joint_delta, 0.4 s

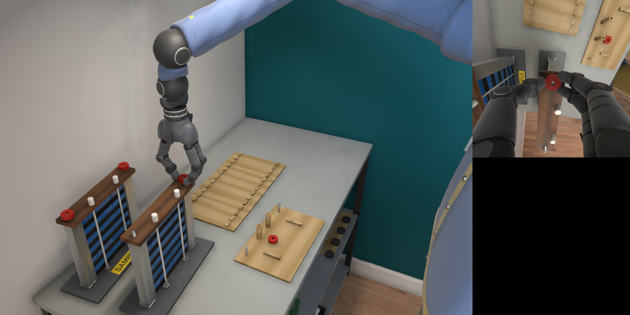R joints 104 27 -117 95 -68 11 -30, 812 -131 275, 0 0 -100, -99 -12 0, 21, tips 0 -22 177, 15 21 178, -15 22 178. Torso joints 865. Base. Camera 217 637 907, 41 -75 -52, -88 -47 -2

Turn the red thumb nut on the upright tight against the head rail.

R490502517498483490618485t500507498i500495499m500495499 B500500500
